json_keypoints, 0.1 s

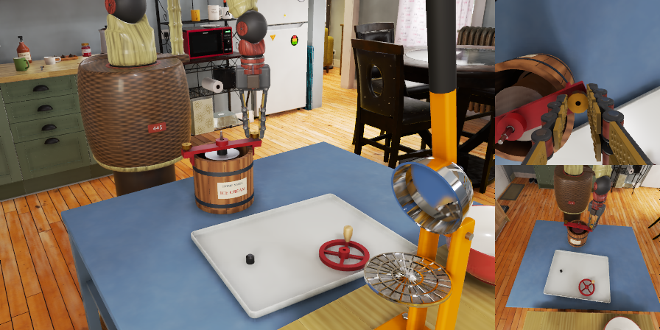R 523 174 1052, 0 0 -100, 52 85 0, 24. Base. Camera 1517 -452 1435, -79 48 -38, 53 85 -3
{"arm": {"points": [522.5, 173.4, 1172.4, 511.2, 154.8, 1052.3, 534.2, 192.3, 1052.4]}, "base": [0.0, 0.0, 0.000]}

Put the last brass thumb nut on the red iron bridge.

{"arm": {"points": [522.4, 174.2, 1170.6, 508.4, 164.9, 1050.6, 536.8, 183.3, 1050.7]}}
